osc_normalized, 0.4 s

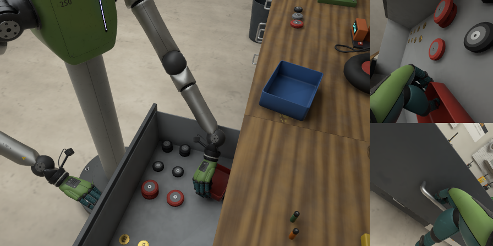R 400 -276 678, 37 5 -93, 82 45 35, 96, tips 15 -12 123, 20 98 126, 4 106 125, -12 107 121, -28 104 102. L 628 82 622, 40 -2 -92, 0 100 -3, 21, tips 15 -27 124, 21 -64 125, 4 -63 125, -12 -62 122, -27 -64 109. Camera 974 -379 1641, -48 47 -74, 69 72 1

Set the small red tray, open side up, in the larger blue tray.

[0.000, 0.000, 0.000, 0.000, 0.000, 0.000, -0.98, 0.000, 0.000, 0.000, 0.003, -0.012, 0.001, 0.000, 0.000, 0.000, 0.000, 0.000, 0.000, 0.000, 0.000, 0.000, -0.001, -0.003, -0.009, 0.000, 0.000, 0.000, 0.82, -0.001, -0.028, 0.000, 0.000, 0.036, 0.001, 0.000, 0.034, 0.000, 0.000, 0.039, 0.000, -0.001, 0.039, 0.000]
